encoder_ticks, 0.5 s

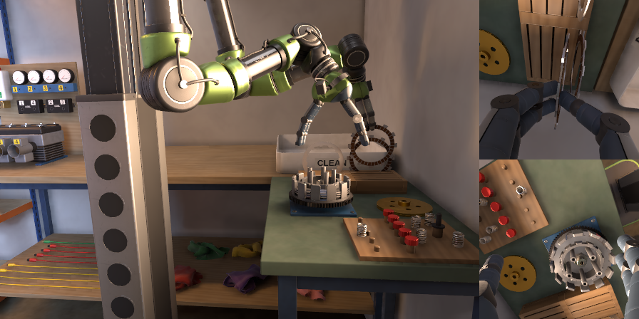R joints -40 -6 117 -38 -91 -130, 403 -52 1042, 0 -11 -99, -94 34 -4, 126, tips 0 -75 146, 12 74 147, -12 74 147. L joints -7 5 104 -39 -97 -86, 547 232 1038, 27 -5 -96, 0 100 -5, 0, tips 0 6 144, 12 -7 146, -12 -8 146. Torso joints 811. Base. Camera 296 -873 1167, -13 97 -20, 99 12 -3
1589,1984,3374,1613,1017,574,126,0,-75,146,12,74,147,-12,74,147,1968,2107,3228,1602,945,1068,0,0,6,144,12,-7,146,-12,-8,146,811,0,0,2048

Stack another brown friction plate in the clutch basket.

1589,1984,3374,1613,1017,573,126,0,-75,146,12,74,147,-12,74,147,2031,2046,3342,1801,903,1147,0,0,-16,131,12,12,137,-12,11,137,811,0,0,2048
